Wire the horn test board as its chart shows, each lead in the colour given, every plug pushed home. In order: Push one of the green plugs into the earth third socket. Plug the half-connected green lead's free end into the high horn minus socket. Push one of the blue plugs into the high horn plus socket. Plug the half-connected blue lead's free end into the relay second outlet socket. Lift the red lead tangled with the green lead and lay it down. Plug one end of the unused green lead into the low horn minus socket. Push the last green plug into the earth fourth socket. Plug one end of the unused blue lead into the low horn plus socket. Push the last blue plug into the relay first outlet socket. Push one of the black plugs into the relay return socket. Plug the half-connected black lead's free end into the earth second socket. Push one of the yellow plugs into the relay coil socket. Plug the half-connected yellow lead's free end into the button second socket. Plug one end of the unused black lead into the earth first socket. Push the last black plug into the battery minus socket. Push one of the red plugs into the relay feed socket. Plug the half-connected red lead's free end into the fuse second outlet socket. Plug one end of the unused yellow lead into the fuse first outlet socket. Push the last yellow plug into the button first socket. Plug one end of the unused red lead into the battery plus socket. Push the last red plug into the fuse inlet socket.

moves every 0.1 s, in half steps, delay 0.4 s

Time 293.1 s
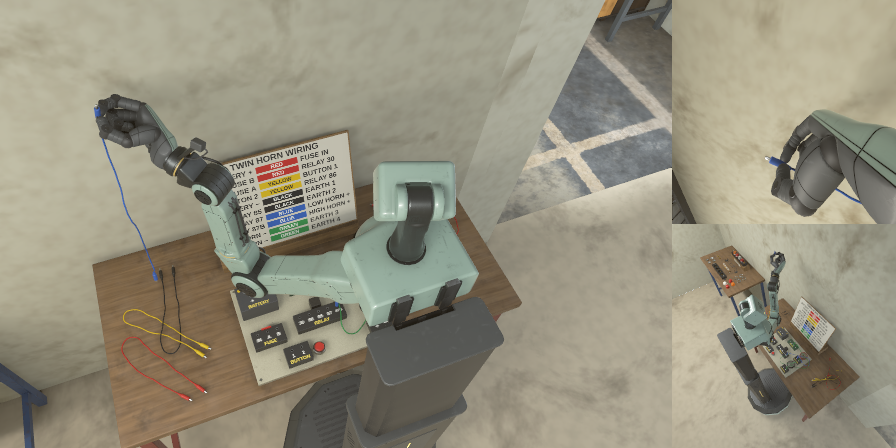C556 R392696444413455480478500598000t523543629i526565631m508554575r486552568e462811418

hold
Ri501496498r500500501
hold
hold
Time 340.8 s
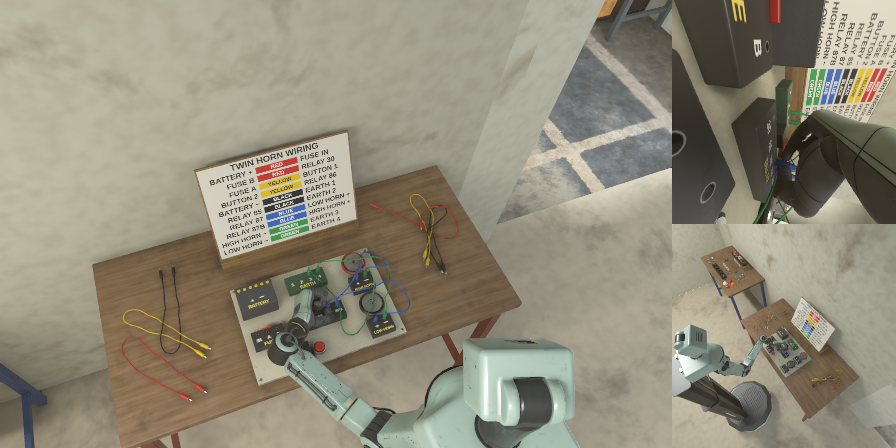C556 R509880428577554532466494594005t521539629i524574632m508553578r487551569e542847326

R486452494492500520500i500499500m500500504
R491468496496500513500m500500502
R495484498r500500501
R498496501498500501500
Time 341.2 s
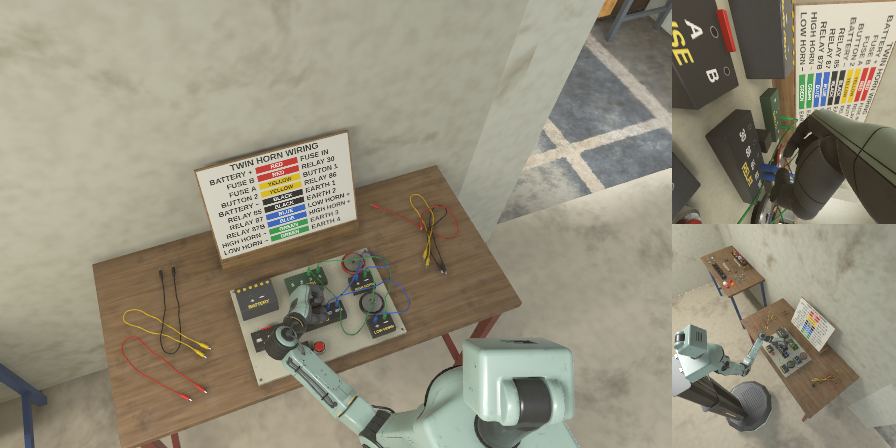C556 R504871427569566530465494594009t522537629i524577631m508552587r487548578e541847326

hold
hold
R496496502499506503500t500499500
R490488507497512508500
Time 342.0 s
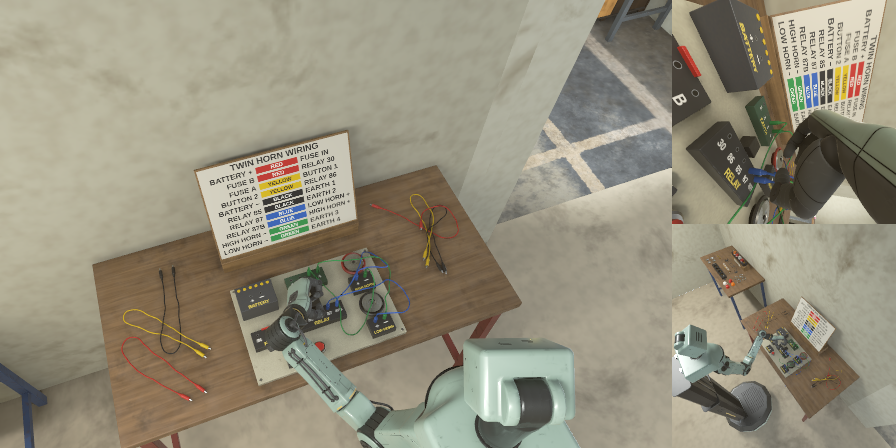C556 R501865427564573525470494595009t522536629i524577631m508552589r487548580e539845329

R451462528498546530500
R443472525500546530500
R433484523502544530500
R428494517505544531500
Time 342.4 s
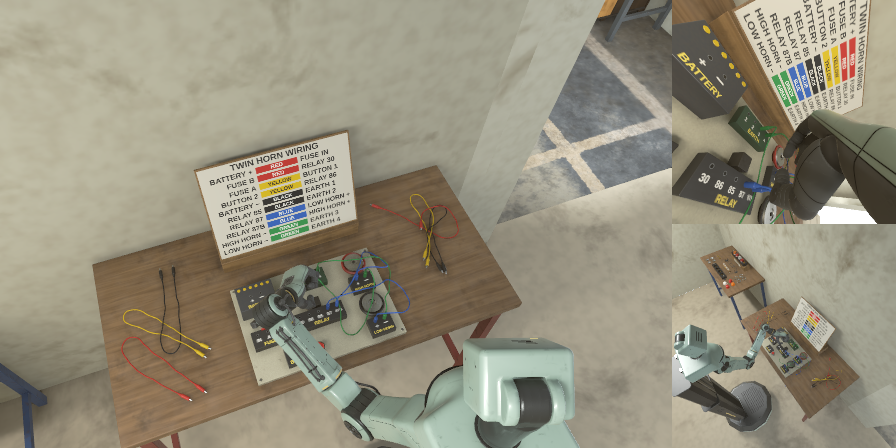C556 R494858431554584507497494600009t522536629i524577631m508552589r487548580e527838341

R429498506509544531500
R433500497513544529500
R443504487515546528500
R451506480517546527500
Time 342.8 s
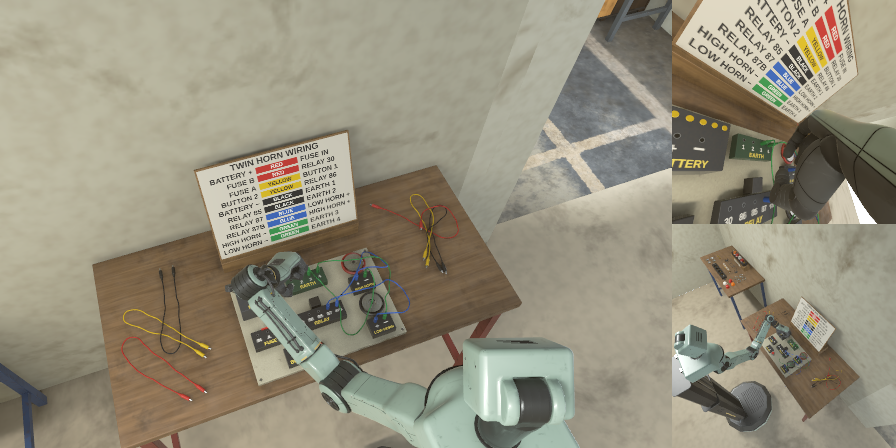C556 R479855435533594492532497595009t522536629i524577631m508552589r487548580e514827353

R465512480517546525500
R475516482521544523500
R479518482523544522500
R482518482524546519500
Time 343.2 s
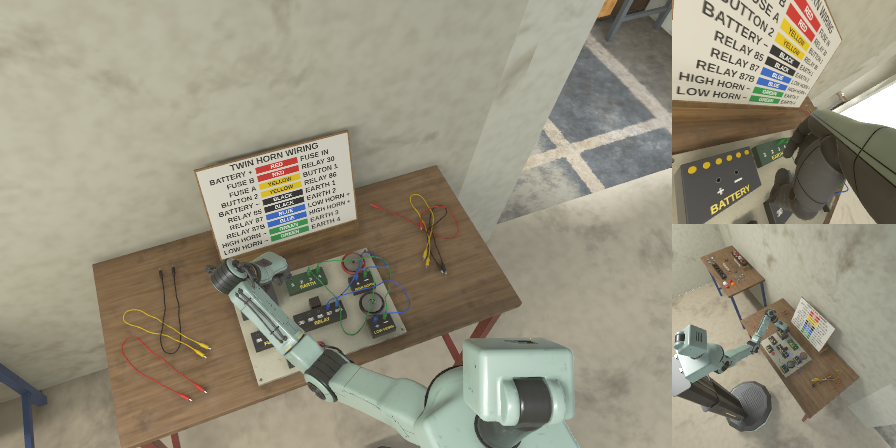C556 R465856433510599496563497577009t522536629i524577631m508552589r487548580e507821355

R481518485526546516500
R481520485528546515500
R482518487524540512500
R486514489520534508500
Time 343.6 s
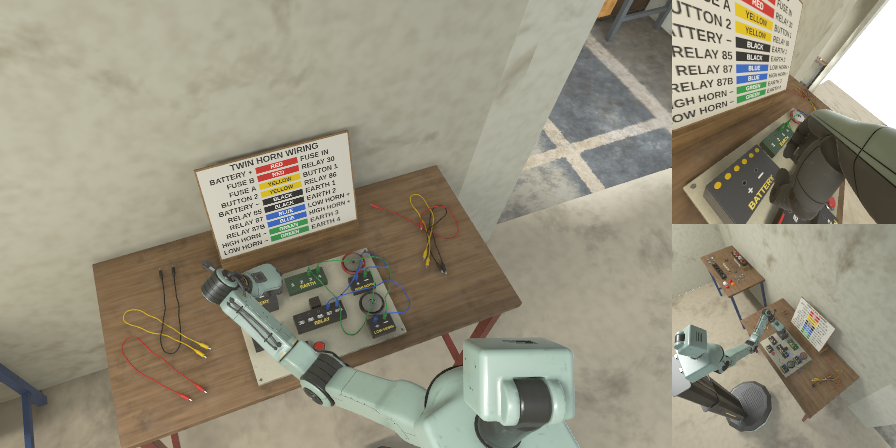C556 R459859430494599512586499551009t522536629i524577631m508552589r487548580e505821352

R491508491516524505500
R495506494511516503500
hold
hold
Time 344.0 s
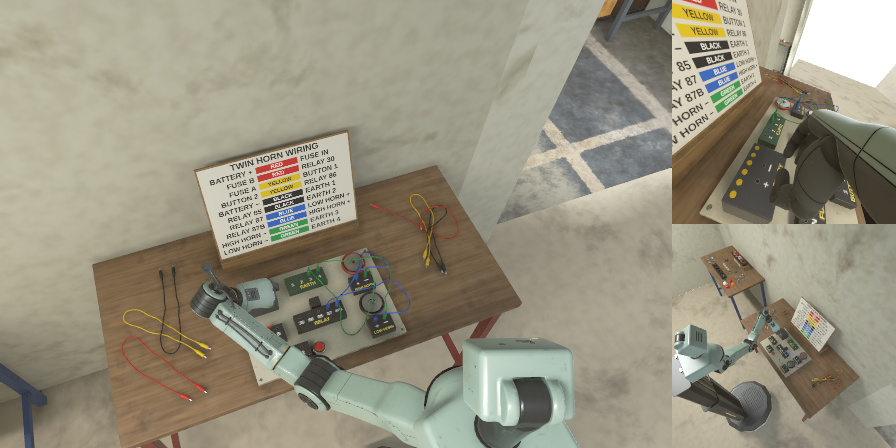C556 R456863428493594532597500522009t522536629i524577631m508552589r487548580e501819350

hold
B500500504
B500500515
B500500530
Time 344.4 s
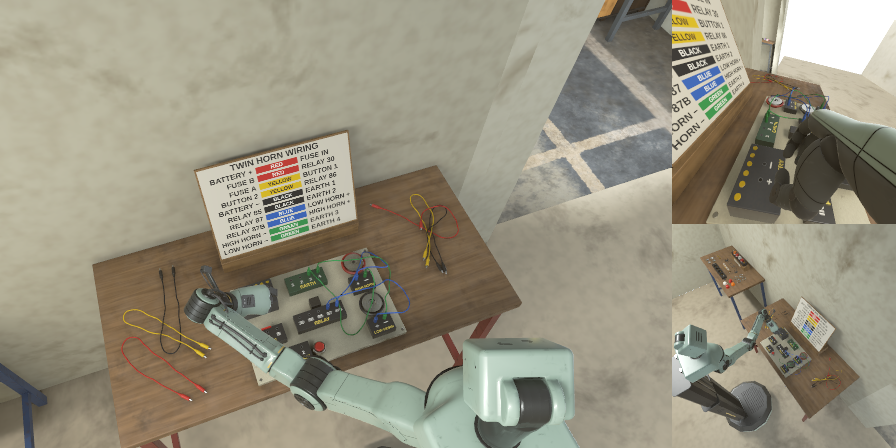C556 R455864427494593537599500515009t522536629i524577631m508552589r487548580e500818349

R496500497 B500500542
R495500496 B500500550
B500500552
B500500547
B500500537
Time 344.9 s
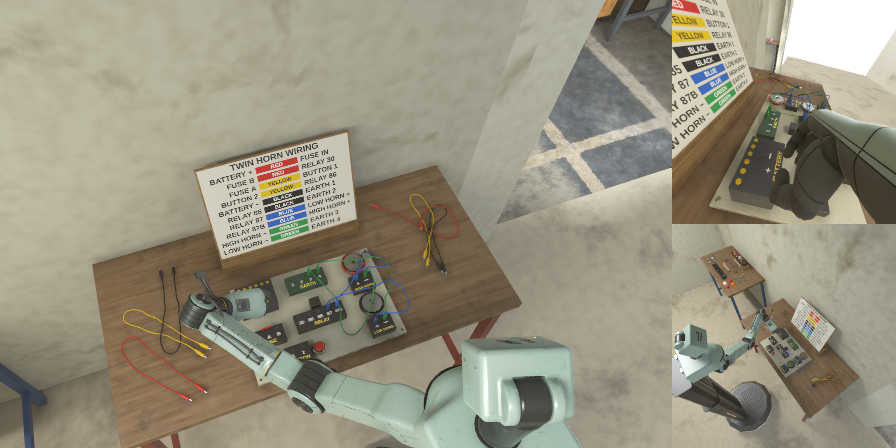C556 R447864420491593536598501522009t522536629i524577631m508552589r487548580e495818344

B500500524
B501500510
R502500504 B506500501
B515500499
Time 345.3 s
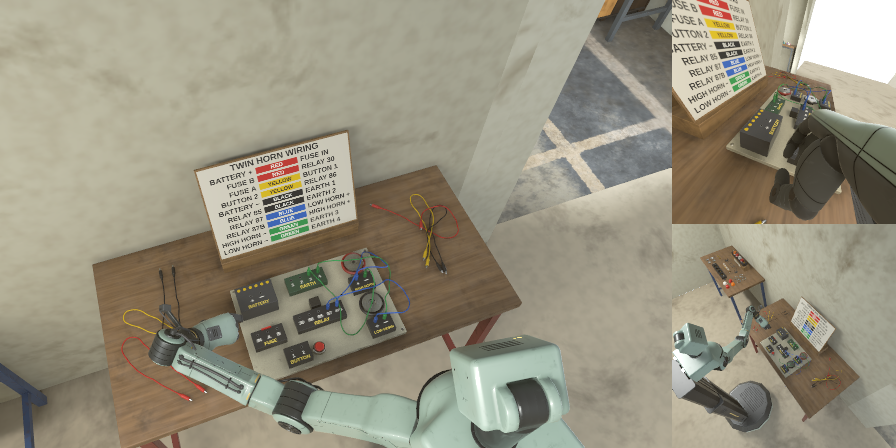C556 R428864400486593535593500536010t522536629i524577631m508552589r487548580e488818333

R500502504 B525500499
B535500500
B543500500
B549500500
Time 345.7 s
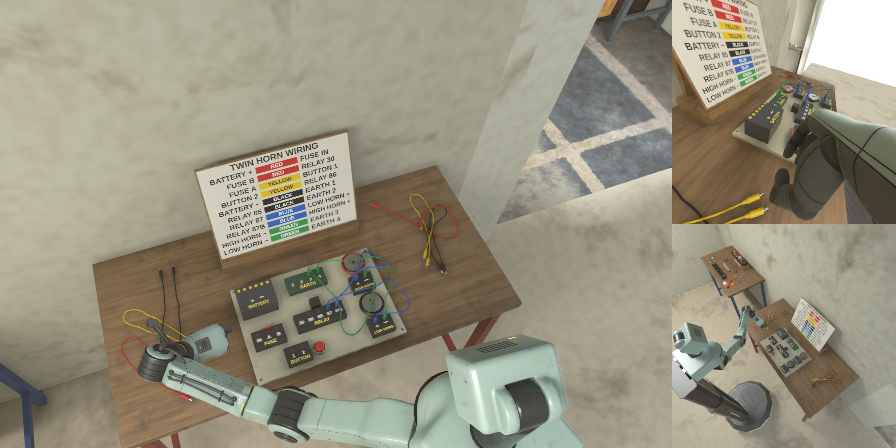C556 R425863397485593535592500539010t522536629i524577631m508552589r487548580e486818334

B554500500
B558500501
B559500501
B558500501
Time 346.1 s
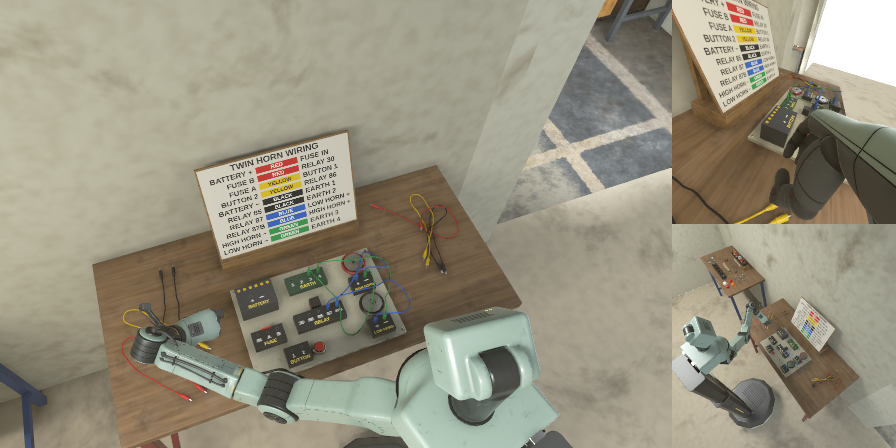C556 R416864411485593535592500539010t522536629i524577631m508552589r487548580e476818349

B557500501
B553500500
B548500500
B541500500
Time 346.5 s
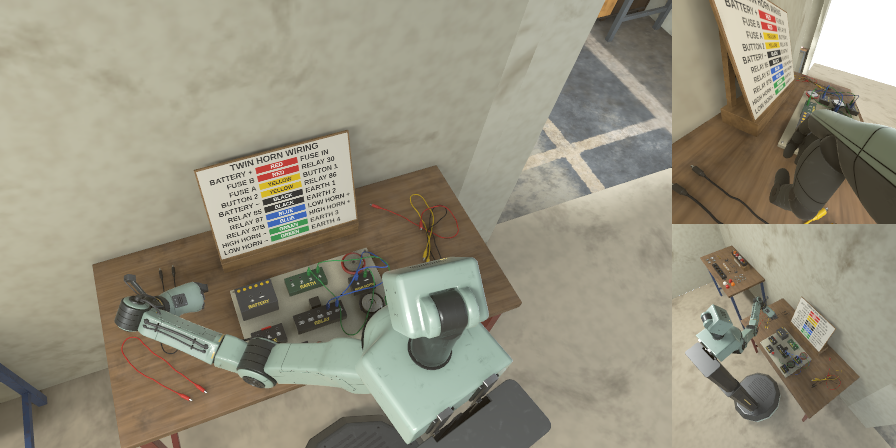C556 R402864432485593534592501539010t522536629i524577631m508552589r487548580e462818370

B532500500
B523500500
B513500500
hold
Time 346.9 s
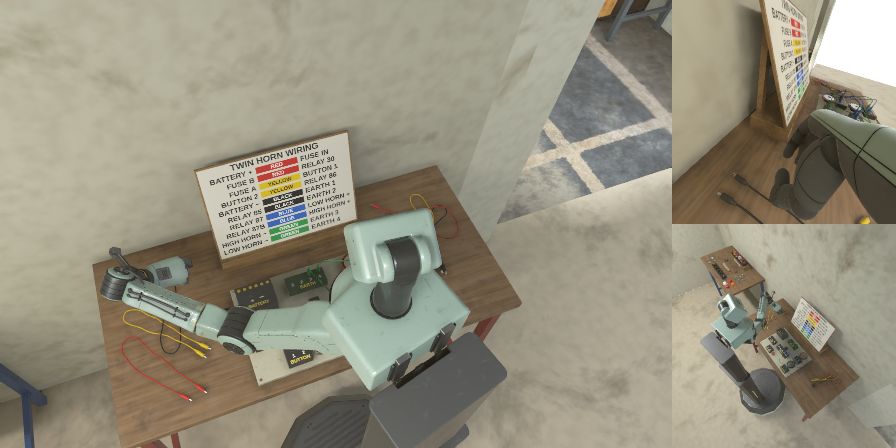C556 R389864451485593534592500539010t522536629i524577631m508552589r487548580e450818388

hold
R502510499501500502500t500501500 B500500500
R502526504503502505500
R502548508505504509500
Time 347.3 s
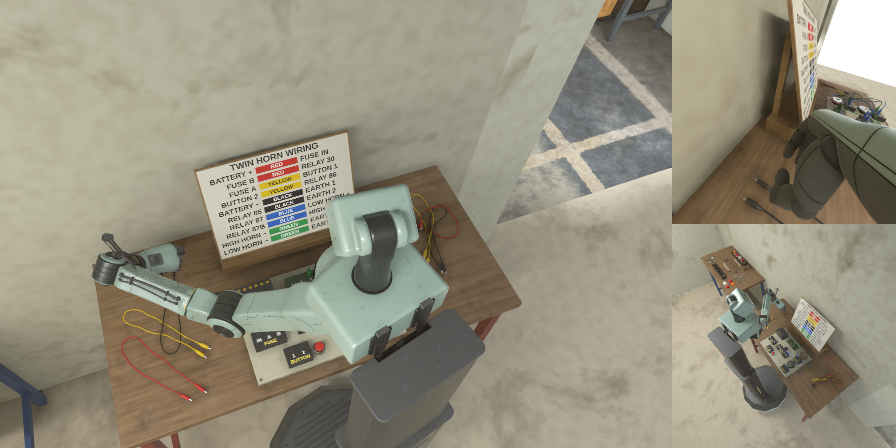C556 R384864458485593534592500539010t522536629i524577631m508552589r487548580e447818394

R500562509506504512500
R504570507505504513500
R505572504505504513500
R503558505505504509500
